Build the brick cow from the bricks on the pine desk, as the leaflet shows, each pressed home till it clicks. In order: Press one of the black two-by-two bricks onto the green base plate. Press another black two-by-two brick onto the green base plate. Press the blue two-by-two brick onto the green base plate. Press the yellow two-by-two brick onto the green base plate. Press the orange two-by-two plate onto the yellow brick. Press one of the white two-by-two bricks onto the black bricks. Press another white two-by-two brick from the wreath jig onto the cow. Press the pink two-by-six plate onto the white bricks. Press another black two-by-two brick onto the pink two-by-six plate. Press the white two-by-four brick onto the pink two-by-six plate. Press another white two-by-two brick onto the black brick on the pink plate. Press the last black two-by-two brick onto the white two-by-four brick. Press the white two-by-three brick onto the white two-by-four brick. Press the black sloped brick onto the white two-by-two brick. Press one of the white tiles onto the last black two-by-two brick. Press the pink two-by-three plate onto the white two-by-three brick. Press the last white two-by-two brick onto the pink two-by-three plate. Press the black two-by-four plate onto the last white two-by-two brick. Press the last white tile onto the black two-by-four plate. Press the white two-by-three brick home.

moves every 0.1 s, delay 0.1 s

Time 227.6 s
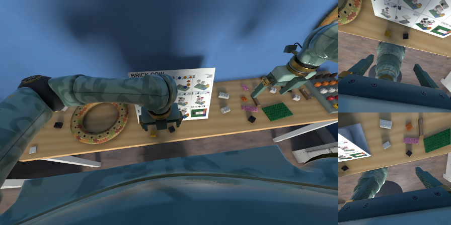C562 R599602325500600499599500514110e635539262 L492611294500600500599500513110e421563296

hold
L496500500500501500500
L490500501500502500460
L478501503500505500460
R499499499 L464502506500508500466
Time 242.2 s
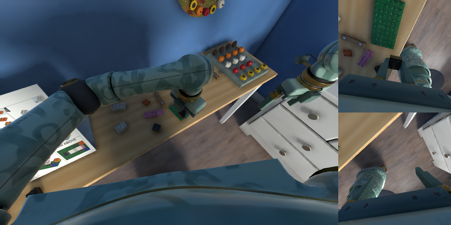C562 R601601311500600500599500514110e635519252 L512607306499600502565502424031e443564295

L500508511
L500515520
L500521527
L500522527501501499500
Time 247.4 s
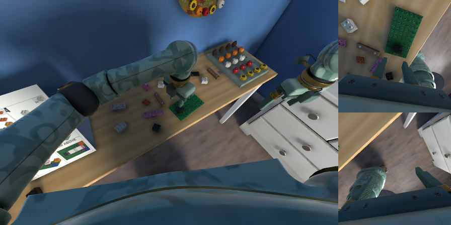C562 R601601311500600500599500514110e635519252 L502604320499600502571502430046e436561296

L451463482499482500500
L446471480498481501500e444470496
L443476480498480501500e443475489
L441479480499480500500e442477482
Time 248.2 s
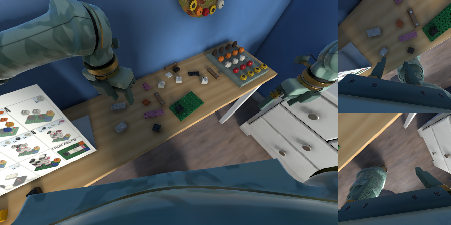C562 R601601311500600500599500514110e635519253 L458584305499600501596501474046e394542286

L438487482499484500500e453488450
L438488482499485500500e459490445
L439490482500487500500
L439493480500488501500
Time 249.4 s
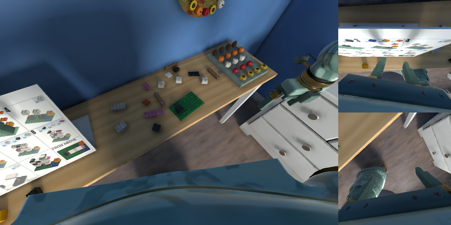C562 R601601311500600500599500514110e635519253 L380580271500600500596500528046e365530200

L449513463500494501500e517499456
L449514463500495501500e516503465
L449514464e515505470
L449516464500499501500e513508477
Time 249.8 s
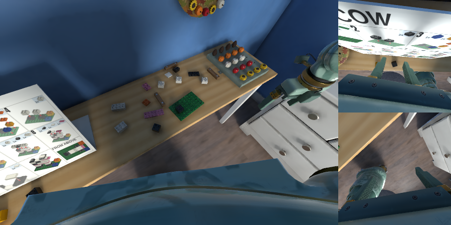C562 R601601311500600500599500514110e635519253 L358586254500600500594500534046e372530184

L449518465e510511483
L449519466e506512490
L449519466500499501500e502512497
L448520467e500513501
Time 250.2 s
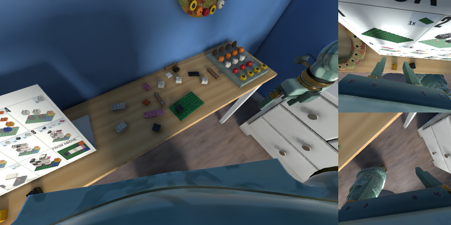C562 R601601311500600500599500514110e635519253 L336594239501600500594499535046e375535179

L449521469e496513507
L450520471e493513512
L455518474
L462515479
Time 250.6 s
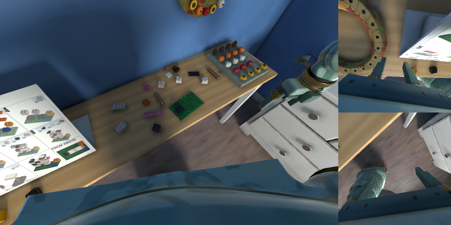C562 R601601311500600500599500514110e635519252 L316602225501600501593499535046e373540183

L472510485
L481506491
L489503496
hold
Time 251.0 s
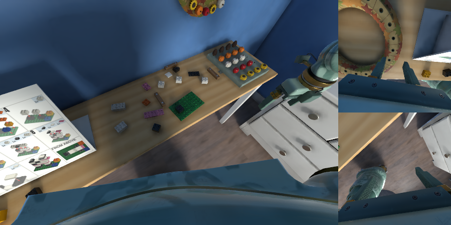C562 R601601311500600500599500514110e635519252 L307606220501600500594499535046e370541188

hold
hold
L500499500
B500501500
B499504500
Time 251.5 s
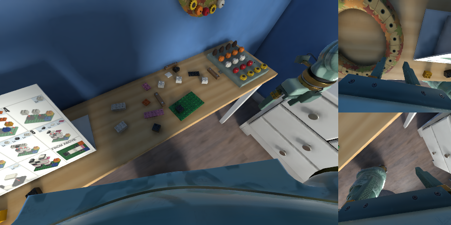C562 R601601311500600500599500514110e635519252 L307606220500600500594500535046e370541188

B497508500
B495512500
B494516500
B493520500
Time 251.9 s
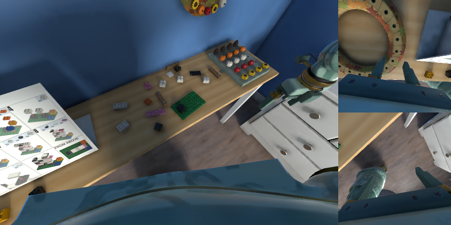C562 R601601311500600500599500514110e634519252 L307606220500600500594500535046e369541187

B492524500
B490527500
B489531500
B488534500
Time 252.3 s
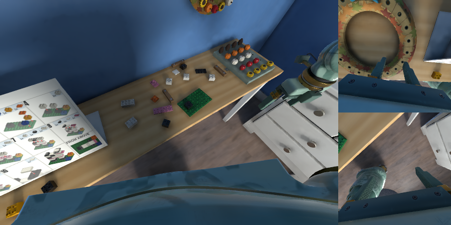C562 R601601311500600500599500514110e633519251 L307606220500600500594500535046e368541187

B487537500
B486539500
B486541500
B485543500
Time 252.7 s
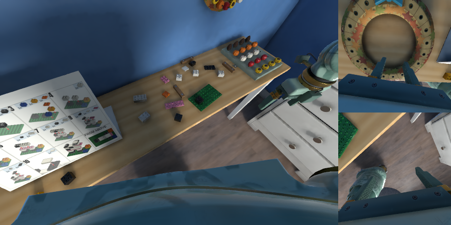C562 R601601311500600500599500514110e633519251 L307606220500600500594500535046e368541187

B484545500
B484547500
B484547500
B483547500
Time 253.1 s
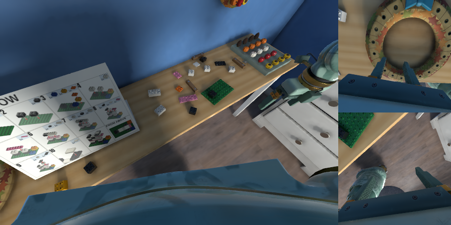C562 R601601311500600500599500514110e633519251 L307606220500600500594500535046e368541187

B483547500
B483548499
B484547499
B484546500
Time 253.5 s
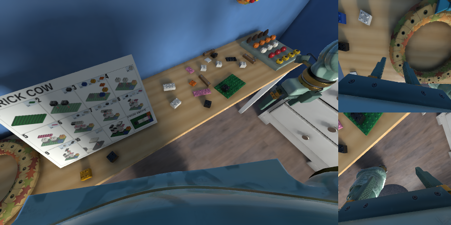C562 R601601311500600500599500514110e633519251 L307606220500600500594500535046e368541187

B484544501
B485542500
B486540500
B487538500
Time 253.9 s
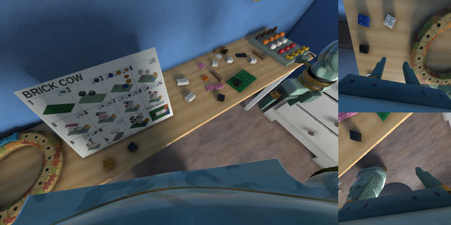C562 R601601311500600500599500514110e633519252 L307606220500600500594500535046e368541187

B487536500
B488533500
B490529500
B491525500
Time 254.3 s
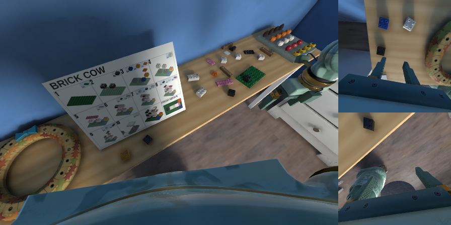C562 R601601311500600500599500514110e634519252 L307606220500600500594499535046e369541187

B492522500
B494518500
B495514500
B496510500
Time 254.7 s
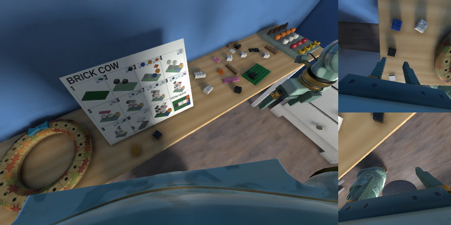C562 R601601311500600500599500514110e635519252 L307606220500600500594499535046e370541188

B498506500
hold
hold
hold
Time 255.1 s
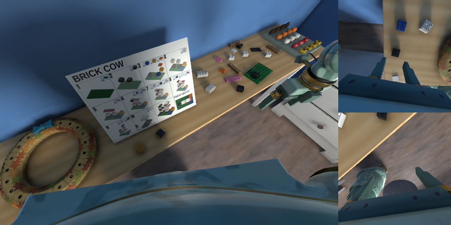C562 R601601311500600500599500514110e635519252 L307606220500600500594500535046e370541188

hold
hold
hold
L500505500
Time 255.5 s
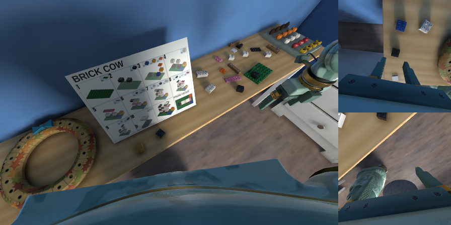C562 R601601311500600500599500514110e635519252 L307606220500600500594500535046e370541188

L500511500
L499519501
L499524502
L499523502
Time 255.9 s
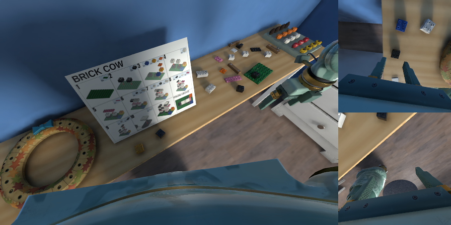C562 R601601311500600500599500514110e635519252 L307612221501600500594499535046e369543190

L499518501500501501500
L499513500
L500508500
L500504500
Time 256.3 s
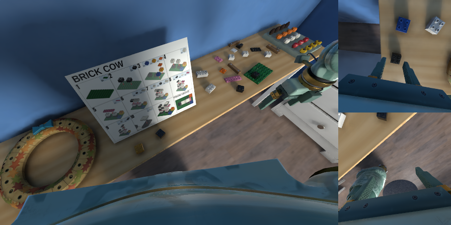C562 R601601311500600500599500514110e635519252 L307620221500600500594500535046e369544192

hold
hold
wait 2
L502505498
L504511497e503507497
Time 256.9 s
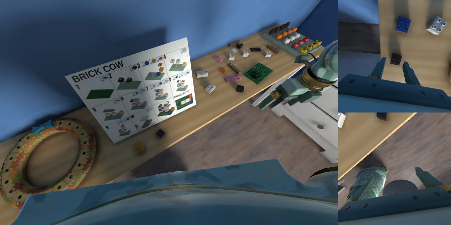C562 R601601311500600500599500514110e635519252 L307621221500600500594500535046e369544192

L504516497
L503518497
L501515498
L500510499500501500500
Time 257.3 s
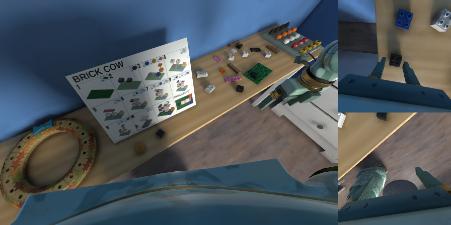C562 R601601311500600500599500514110e635519253 L308628220500600500594500535046e369548192

L500505500
hold
L500500500
hold
hold
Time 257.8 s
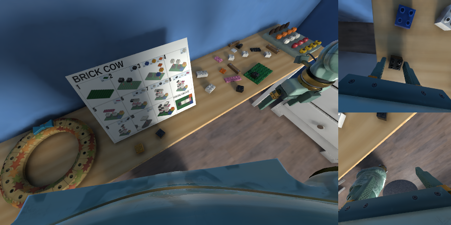C562 R601601311500600500599500514110e635519253 L308631220500600500594500534046e369548193

L500499500500500500460
L500499500500500500460
L500500500500500500460
L500500500500500500490
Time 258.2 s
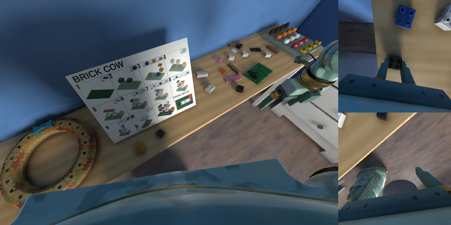C562 R601601311500600500599500514110e635519253 L308630220500600500594500534030e369548193

L500500500500500500490
L500500500500500500490
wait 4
L500494500
L502487501
L510479505
L519474512
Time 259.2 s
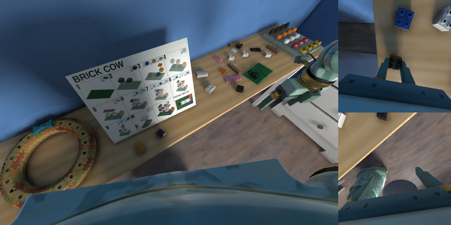C562 R601601311500600500599500514110e635519253 L309627221500600500594500534030e370546190

L531473521
L541476529500500499500e508489483
L548481533e506493488
L550485535e503494494
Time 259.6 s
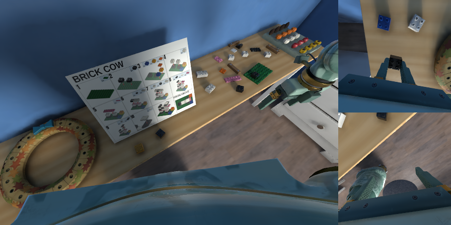C562 R601601311500600500599500514110e635519253 L323616231499600500594501534030e373541182

L551488536e500492499
L551489536e497492504
L552490535e494494510
L552490535e492495514
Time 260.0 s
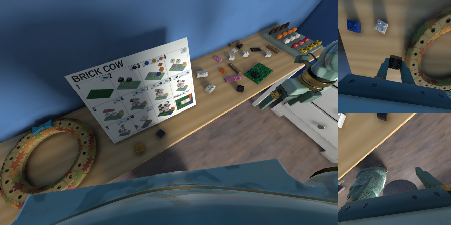C562 R601601311500600500599500514110e635519252 L344610246498600500594501534030e372537183

L552490534e490494518
L553490534500500498500e488496523
L554491533
L554491532
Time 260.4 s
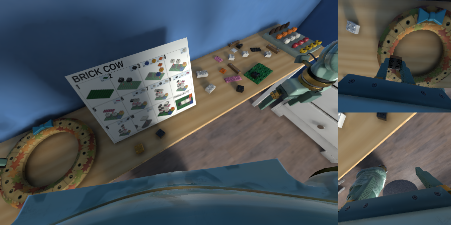C562 R601601311500600500599500514110e635519253 L366606261499600500594501534030e367535193

L554490531
L555490529500499499500
L556491526500498499500
L558492523500498499500
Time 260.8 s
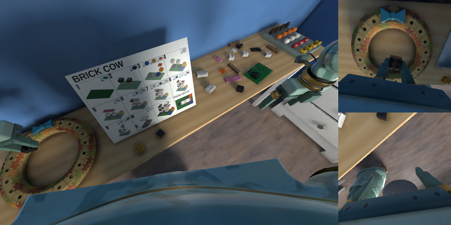C562 R601601311500600500599500514110e635519252 L389602274499600500594501535030e362534212

L559493519500497499500
L560494516500497500500e501501561
L560495513500497500500e508497566
L560496510500496500500e514496567
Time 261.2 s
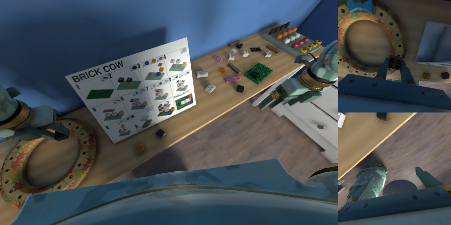C562 R601601311500600500599500514110e635519252 L415599283499600500592501539030e363535239

L561498509500495499500e522499568
L561500511500495499500
L560504513500495499500
L560507515501495500500
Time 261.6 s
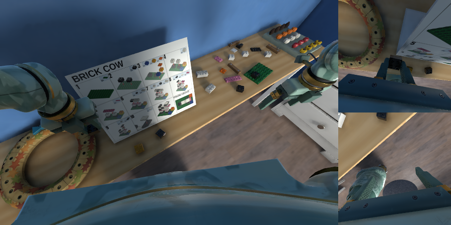C562 R601601311500600500599500514110e635518252 L441599287499600500589501545030e376534269

L559510517501495500500
L558512519500495499500
L557514520500494499500
L557515520501494499500
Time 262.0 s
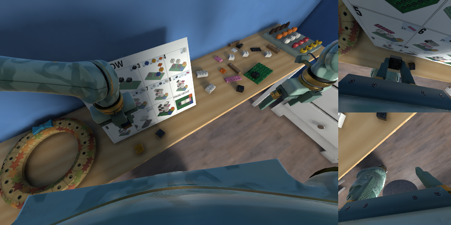C562 R601601311500600500599500514110e635518252 L466603295498600500586502552030e400536290

L557516520501494499500e554515525
L556516519501494499500e554517519
L555516518501494499500e553516513
L552514518501495499500
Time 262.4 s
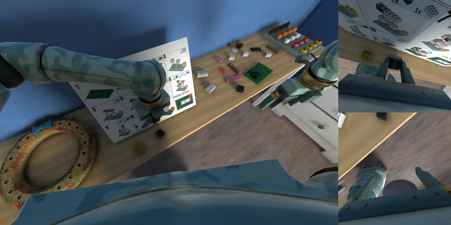C562 R601601310500600500599500514110e635518252 L490610303498600500581502559030e424542299

L544512516501495499500
L534510513501496499500
L522507509501497499500
L513504506
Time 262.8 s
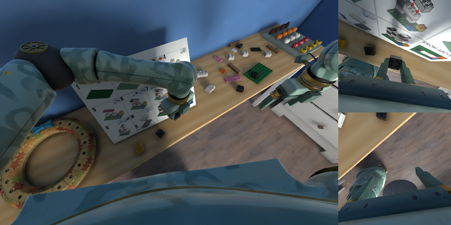C562 R601601311500600500599500514110e635519252 L508615309498600500577501564030e440546300

L506502504
hold
hold
hold
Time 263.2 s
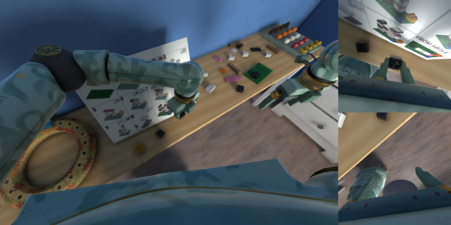C562 R601601311500600500599500514110e635519252 L510616310499600500576501565030e442546300

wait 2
B501497500
B504491500
B507483500
B510476500
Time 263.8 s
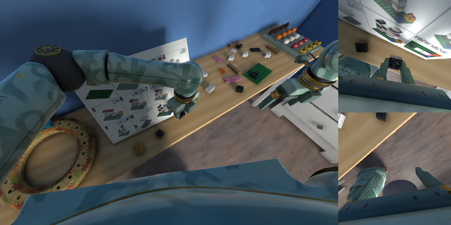C562 R601601311500600500599500514110e637519253 L511616310499600501576500565030e443546301

B513471500
B516465500
B518459500
B520454500
